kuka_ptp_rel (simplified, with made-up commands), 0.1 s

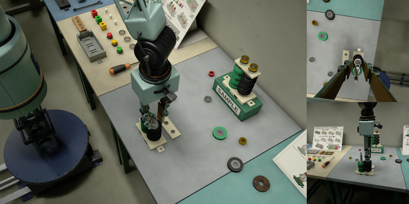R joints 54 42 117 0 21 -144, 426 -551 144, 0 0 -100, -100 0 0, 39. Torso joints 227. Camera 159 -1014 970, 29 52 -81, 87 -49 0

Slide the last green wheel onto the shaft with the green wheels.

PTP_REL {A1 -0.05, A2 -1.62, A3 -0.36, A4 -0.01, A5 1.98, A6 0.06}
GRIP(69.9)
